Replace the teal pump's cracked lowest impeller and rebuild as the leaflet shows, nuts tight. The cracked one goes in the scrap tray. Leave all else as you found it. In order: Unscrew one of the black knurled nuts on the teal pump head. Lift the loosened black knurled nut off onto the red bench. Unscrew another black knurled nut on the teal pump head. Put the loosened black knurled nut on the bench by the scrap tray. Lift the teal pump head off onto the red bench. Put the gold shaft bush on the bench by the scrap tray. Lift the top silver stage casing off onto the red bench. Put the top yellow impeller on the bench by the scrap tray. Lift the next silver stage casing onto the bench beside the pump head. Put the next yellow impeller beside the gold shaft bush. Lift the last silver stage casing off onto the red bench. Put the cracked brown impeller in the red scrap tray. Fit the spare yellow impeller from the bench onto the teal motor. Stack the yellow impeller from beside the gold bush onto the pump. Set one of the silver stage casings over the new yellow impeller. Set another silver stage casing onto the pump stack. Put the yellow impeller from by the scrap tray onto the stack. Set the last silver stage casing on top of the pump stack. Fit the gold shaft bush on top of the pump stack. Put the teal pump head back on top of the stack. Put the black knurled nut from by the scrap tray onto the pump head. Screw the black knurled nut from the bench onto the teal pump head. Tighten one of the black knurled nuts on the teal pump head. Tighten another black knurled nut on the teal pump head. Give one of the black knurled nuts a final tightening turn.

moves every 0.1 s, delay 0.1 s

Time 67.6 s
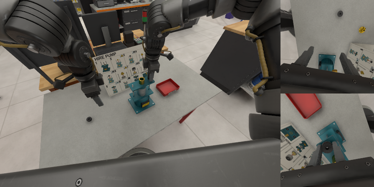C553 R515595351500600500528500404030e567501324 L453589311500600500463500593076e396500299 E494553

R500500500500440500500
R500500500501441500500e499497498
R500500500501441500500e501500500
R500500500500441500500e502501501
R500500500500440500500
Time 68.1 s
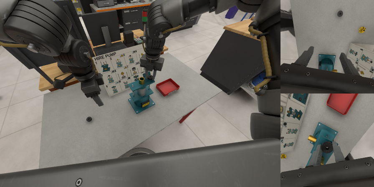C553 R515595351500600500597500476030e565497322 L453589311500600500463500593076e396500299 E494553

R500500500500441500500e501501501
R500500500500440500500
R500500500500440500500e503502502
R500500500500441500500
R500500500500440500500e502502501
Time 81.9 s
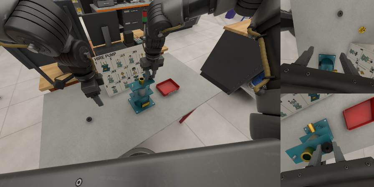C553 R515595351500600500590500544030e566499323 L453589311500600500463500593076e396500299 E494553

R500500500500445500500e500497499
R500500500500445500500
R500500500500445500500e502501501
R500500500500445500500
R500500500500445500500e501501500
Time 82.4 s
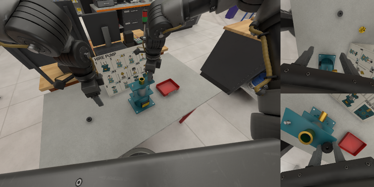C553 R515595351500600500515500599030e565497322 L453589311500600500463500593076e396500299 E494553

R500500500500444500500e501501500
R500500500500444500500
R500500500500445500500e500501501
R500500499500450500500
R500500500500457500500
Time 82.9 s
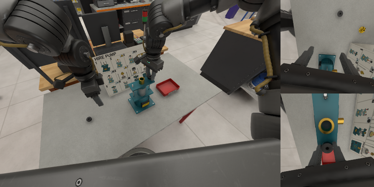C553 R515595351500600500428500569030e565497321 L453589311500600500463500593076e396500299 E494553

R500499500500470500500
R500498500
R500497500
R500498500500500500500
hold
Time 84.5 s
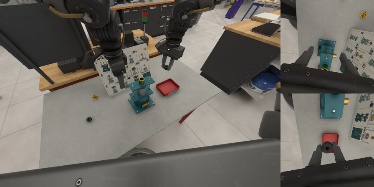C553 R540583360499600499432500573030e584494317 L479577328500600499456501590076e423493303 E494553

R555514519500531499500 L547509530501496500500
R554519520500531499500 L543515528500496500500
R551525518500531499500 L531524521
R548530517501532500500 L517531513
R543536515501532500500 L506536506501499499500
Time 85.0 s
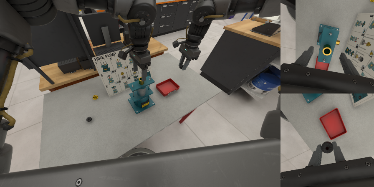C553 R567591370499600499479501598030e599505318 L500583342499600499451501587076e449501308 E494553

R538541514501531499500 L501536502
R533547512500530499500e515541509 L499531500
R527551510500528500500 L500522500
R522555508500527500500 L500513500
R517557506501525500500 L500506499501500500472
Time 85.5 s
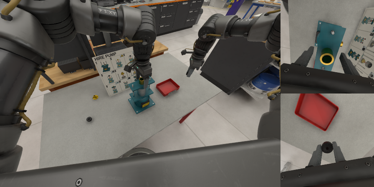C553 R587613376500600499533501595030e609523322 L502598344500600500450501587076e451511313 E494553

R510556503501522500500
R505553502501519500500
R502546501501514500500
R500538501501508500500
R499527500
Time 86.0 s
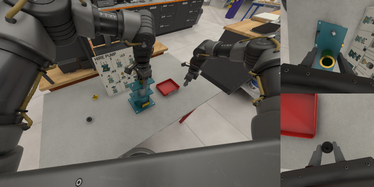C553 R592640378500600500565500576030e609542325 L502600344500600500450500587058e450512314 E494553

R499518500
R499510500500500500500
R500505500500500500514
R500502499
R500501499
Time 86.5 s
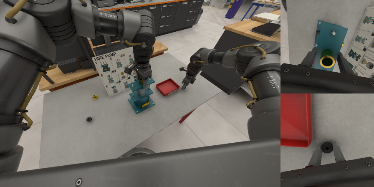C553 R592649378500600500567500574030e608549327 L502600344500600500450500587058e450512314 E494553

hold
hold
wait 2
R500491500 L500493500
R499481500500501500500 L500486500
R498467499500505500500 L500479499e502483492
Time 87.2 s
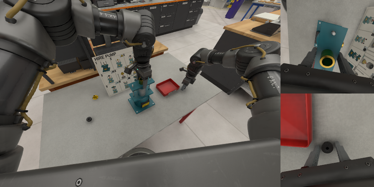C553 R592648378500600500567500575044e608548326 L502599344500600500450500587058e450512313 E494553

R497456498500510500494 L500475498e502482491
R494447497500515500500 L497469497e499481491
R490444496500519500500 L493465495e493479490
R483444494500522500500 L482466489e480476490
R477446491500523500500e496467495 L470474482e466478491
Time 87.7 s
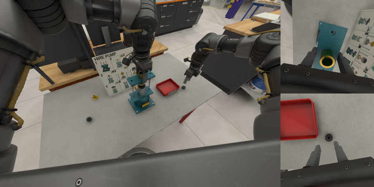C553 R590627377499600501580500560038e611535323 L501586343500600500450500587058e449503309 E494553

R471450488499524500500e490463496 L460486475
R465453486499526499500e485463497 L454499471
R460459484499527500500e483466497 L452511470
R456465483500528500500e480468498 L455520471
R454471482500528500500e477471499 L460530474
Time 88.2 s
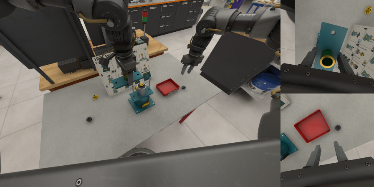C553 R575602372500600501598500521038e607518321 L483582331500600501450499587058e427497307 E494553

R451476481499528500500e473472500 L465537477
R449481480499529501500e472479502 L471545481
R447484479499529501500e470482502 L476549484
R446488479500529500500e468485503 L482552488
R446491479500528500500e466489505 L486553491
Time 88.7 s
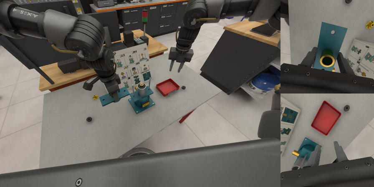C553 R550590362500600500596500472038e594506321 L466602320500600500450500587058e410509310 E494553

R446494479500527500500e465494506 L491554493
R446496479500526501500e462493504 L493555495
R445499478500525501500e459493503 L495553497
R446501479500523501500 L497548498
R449508479499520500500 L499540498
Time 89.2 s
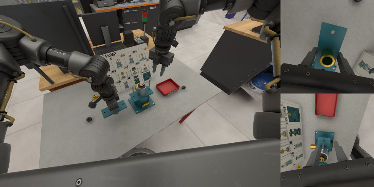C553 R523588351501600501573500432038e575501323 L461630317500600500450500587058e408530316 E494553

R454514482499518500500 L500532499
R468523487500514500500 L501522500
R482528493500510501500 L500514500
R494526497 L500507501
R499520499 L501505500500500500518
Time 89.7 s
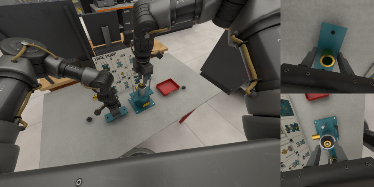C553 R503596344501600500551500414038e560508327 L461645317500600500450500587058e409543319 E494553

R500512500
R500507500500500500473
hold
hold
R500499499
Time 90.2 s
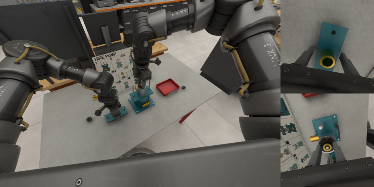C553 R503602344501600500550499413025e559512329 L460647317500600500450500587076e409545319 E494553

hold
hold
hold
R500493500 L500491500
R500487500e501488495 L500480500
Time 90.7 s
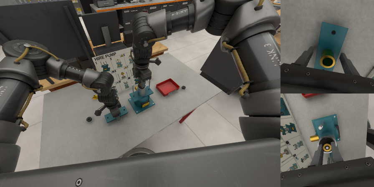C553 R503602344501600500550500413023e559512329 L460647317500600500450500587076e409545319 E494553

R502480500 L500465500e499469496
R505477500500499500500 L501454499e498461494
R517473502 L503445500e498454491
R531474504500498500500 L505442502e499453488
R546482506500497500500 L509441505e502452486
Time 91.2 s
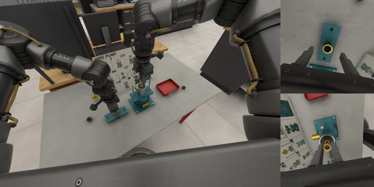C553 R505593344500600500551500414023e562505326 L461629317501600501450500587076e408530316 E494553

R554490508500497500500 L514441508
R557497509500497500500 L520445513
R557502509500496500500 L525449517
R556507508500496499500 L533456521
R556510508500496499500e542505490 L539464525
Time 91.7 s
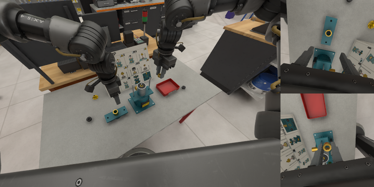C553 R531588348500600500556500417023e585502322 L468600322500600500450500587076e412508310 E494553

R556513508500496500500e541507489 L545473528
R554517508500496500500 L548483530
R551523507500496500500 L549492531
R548529508500495499500 L547501531e558506502
R544534507500495499500 L538515525
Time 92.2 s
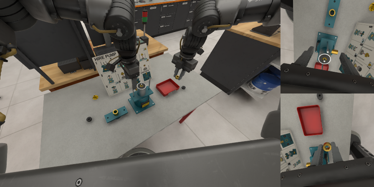C553 R558596352500600500561500421023e605508317 L490588336500600500450500587076e435503311 E494553

R539539506500496500500 L526528517
R533544505501497500500 L513537509
R527548504501496500500e518535501 L503539504
R521552503500496500500e513538504 L499533500
R515553502500497500500e510542505 L499523500
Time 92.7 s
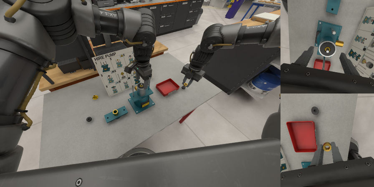C553 R577616355500600500567500426023e617522316 L502601344500600500450500587076e450513314 E494553

R510552501501498499500e505540506 L500513500
R506549500501498499500 L500507500500500500470
R502541500501498500500 L500502499
R500533500
R500523500
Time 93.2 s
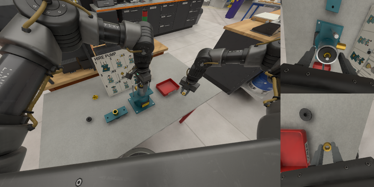C553 R582641355501600500570499429023e619540319 L502607344500600500450500587060e450517316 E494553

R500515500
R500508500
R499505500500500500515
hold
hold
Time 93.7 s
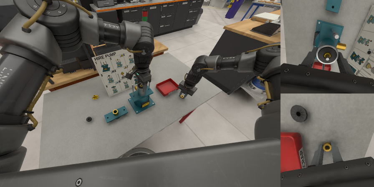C553 R582649355501600500571500429023e618545320 L502608344500600500450500587056e451517316 E494553

hold
hold
hold
R500491499 L500491500
R500480499 L500482500
R498465500500499500500 L500472500
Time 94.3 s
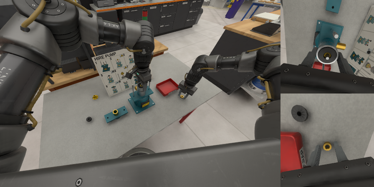C553 R582647355500600500571500429038e618545320 L503606344500600500450500587056e451517315 E494553

R497455499500498500493 L499467498
R494447499500497500500e502466494 L497462493500501500500e496472488
R490443498500497500500 L493463485
R483442497499497500500 L487472470500502500500
R477444496499496500500 L481485457500502500500
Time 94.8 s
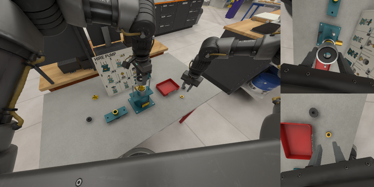C553 R579623355500600501573501432031e620531317 L501589340500600500451500587056e448505311 E494553

R470448495499496499500e482465501 L477498450500503500500
R464452495500496499500e475459501 L476508449499503500500
R459458494500496500500e470462503 L478520450499503500500
R454463493499495500500e467469505 L480529453499503500500
R449470492499495500500e463475508 L483538459499503500500
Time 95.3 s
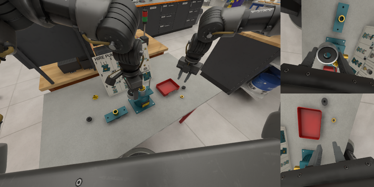C553 R563599353500600501578500437031e611513317 L490592316500600501455499589056e433502310 E494553

R447476492500495500500e457473506 L485545466499503500500
R444482492500496500500e454476506 L489551473499503500500
R443486492499496500500e454483507 L491554478499503500500
R441491491499496501500e453491509 L494555484500503500500
R441495492500496501500 L495556489500503500500
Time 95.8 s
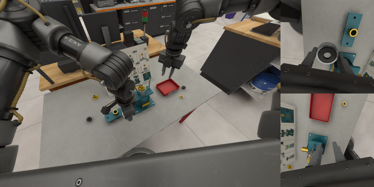C553 R535588348501600500583499444031e589501320 L484616301500600500460500592056e432518317 E494553

R441499491500496500500 L498555493500503500500e510546511
R442503491500496500500 L498551496e509545507
R449512492 L499544498e506538505
R460522494500498501500 L499535499501501500500
R476530496 L500524500
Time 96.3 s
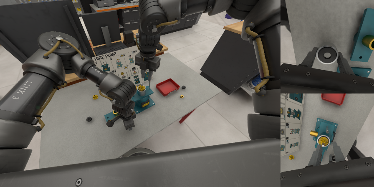C553 R507591344501600500586499449031e565501324 L483642298500600500463500593056e437541322 E494553

R491534499 L501516500
R499530500 L501509500
R501523500 L501505500500500500518
R500513499
R500506499
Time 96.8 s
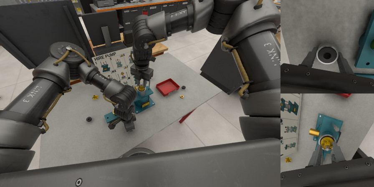C553 R503605344500600500586500449031e558511329 L483648298500600500464500593056e437548322 E494553

R500501500500499500500
R500500500
hold
R500500500500500500476
hold
hold
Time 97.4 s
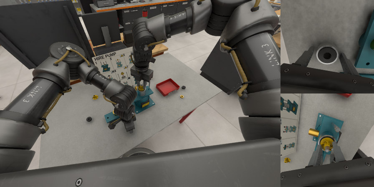C553 R502606344500600500587500450031e558512329 L483648298500600500464500593074e437548323 E494553

hold
hold
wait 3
R500491499 L500492499
R500483500 L500482500
R500474500 L500467500500499500500
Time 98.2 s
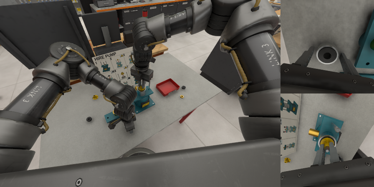C553 R503605344500600500587500450014e558512329 L483648298500600500464500593074e437547322 E494553

R501470499e503479490 L500456500
R505465499e507475488 L501448503500498500500
R513465499e514475487 L502444505500498500500
R528472498 L504442509499497500500
R543484497 L506444512499497500500e491451484
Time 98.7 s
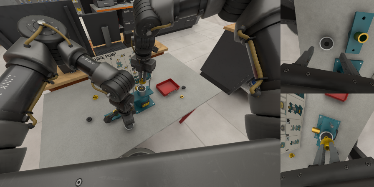C553 R505590344500600500587500450014e562501324 L483626299500600501462500592074e434528320 E494553

R553497496 L509446518500497501500
R557508496 L511447524500497501500
R555519496 L514453531499497500500
R550528497 L515459537499497500500
R543538497e536522501 L518468544500497500500
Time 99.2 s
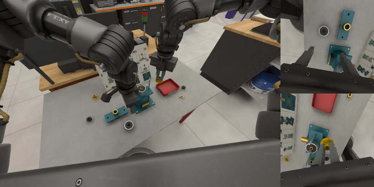C553 R529589342500600500587500450014e585501321 L488598309500600500457500590074e430507313 E494553

R536545498e529527504 L521476549501497500500
R529550498e521531507 L522487552501497500500
R522553498e514535510 L522495552500497500500
R516556498e510536511 L519508546500497500500
R511557499 L515520537501498500500
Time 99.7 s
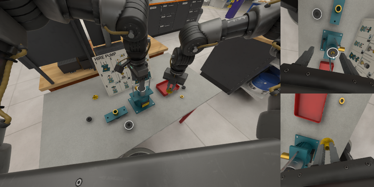C553 R547611340500600500587500450014e599515324 L498587333500600499452501588074e442503310 E494553

R507555500 L508535522
R504551500 L504543510501499500500
R502544500e503542507 L500544503
R500536499 L499540500
R500526499 L500531499e501517506
